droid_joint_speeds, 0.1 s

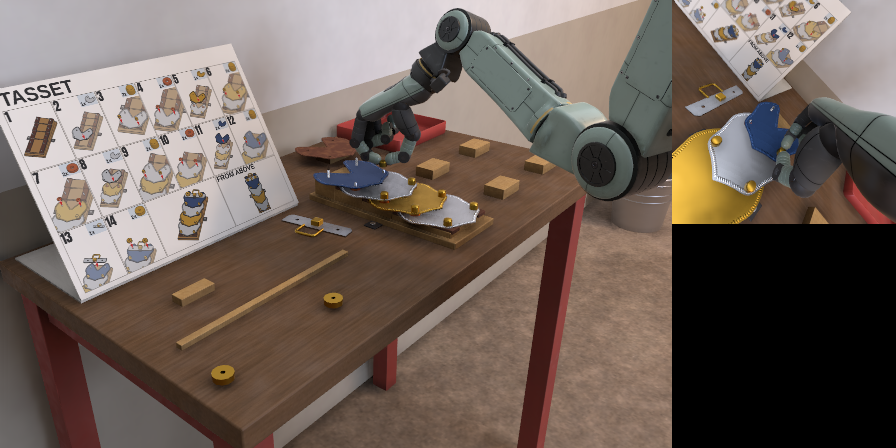R joints 10 10 105 22 -85 -34, 603 4 861, 0 1 -100, 88 48 1, 0, tips 22 41 129, 25 67 131, 8 54 76, -14 52 68. Torso joints 660. Base. Camera -190 783 1277, 69 -58 -43, -65 -76 -1

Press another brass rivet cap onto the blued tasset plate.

[0.00, 0.00, 0.00, 0.00, 0.00, 0.00, 1.00, 0.000, 0.000, 0.000, 0.000, 0.000, 0.000, 0.000, 0.000, 0.000, 0.000, 0.000, 0.000, 0.000, 0.000, 0.000, 0.00]
